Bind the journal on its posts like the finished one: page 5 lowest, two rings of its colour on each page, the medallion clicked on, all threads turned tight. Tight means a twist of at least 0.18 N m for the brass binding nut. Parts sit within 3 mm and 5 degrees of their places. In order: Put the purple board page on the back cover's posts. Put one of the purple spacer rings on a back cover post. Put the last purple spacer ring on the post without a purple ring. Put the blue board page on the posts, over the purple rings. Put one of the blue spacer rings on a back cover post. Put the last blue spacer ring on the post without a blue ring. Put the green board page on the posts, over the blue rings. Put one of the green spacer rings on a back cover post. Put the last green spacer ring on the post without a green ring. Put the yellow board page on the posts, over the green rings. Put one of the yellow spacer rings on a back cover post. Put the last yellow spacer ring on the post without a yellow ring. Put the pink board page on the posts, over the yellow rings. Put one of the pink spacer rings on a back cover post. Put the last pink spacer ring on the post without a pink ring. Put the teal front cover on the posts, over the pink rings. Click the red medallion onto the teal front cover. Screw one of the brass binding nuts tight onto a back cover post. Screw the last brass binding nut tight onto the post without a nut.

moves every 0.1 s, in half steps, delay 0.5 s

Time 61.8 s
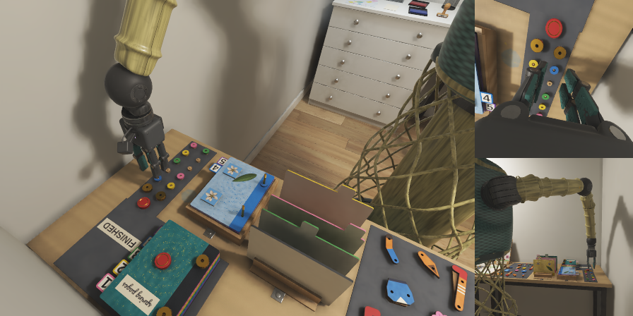C546 R444625362500600500415500552034e497470407

R500514500
hold
hold
R503498500500500500484
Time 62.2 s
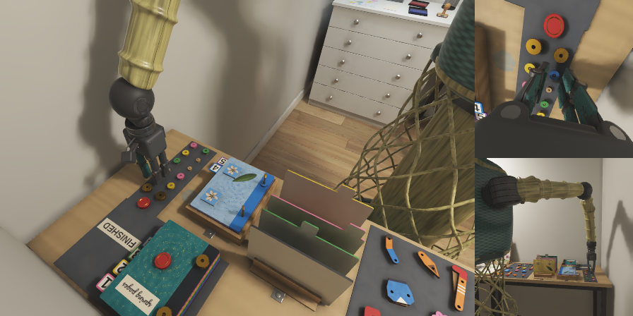C546 R444633362501600500414500551027e496477406

hold
hold
hold
hold
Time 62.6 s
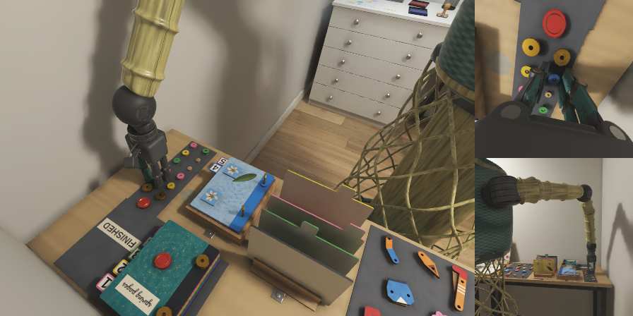C546 R444636362500600500414500551027e496479405

hold
R501472499
R508448494
R535440478
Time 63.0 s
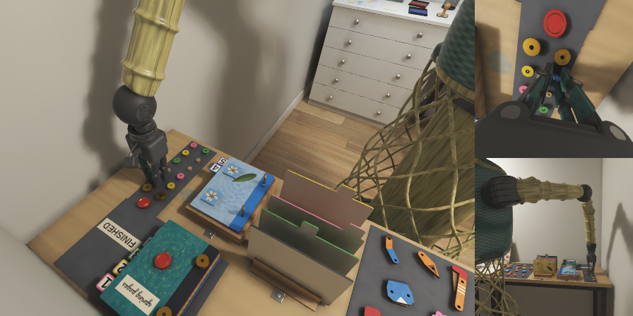C546 R444636362500600500414500551015e496479405

R566450464e519436471
R580460452e525438457
R586466449e529444447
R588470449e532448442
R588470449e535450442
